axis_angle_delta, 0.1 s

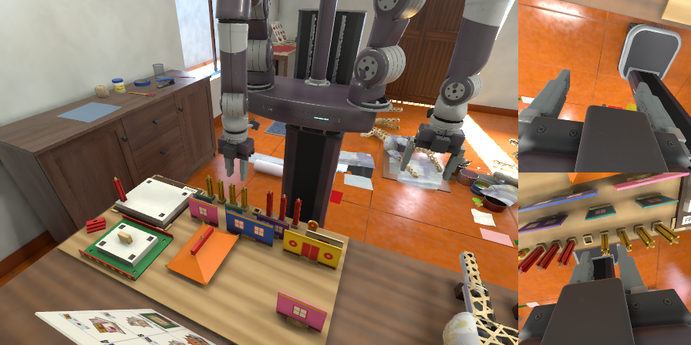R 326 -127 922, 0 -1 -100, -1 -100 1, 37. L 165 375 983, 1 1 -100, 0 -100 -1, 94. Base. Camera 889 197 1384, -75 -33 -58, -41 91 1

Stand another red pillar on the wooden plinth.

right position: -2.1 5.9 -1.2; rotation: 0.92 0.38 0.11 0.7
left position: 0.0 0.0 0.0; rotation: -0.97 -0.23 -0.03 0.1
base: 0.0 0.0 0.0
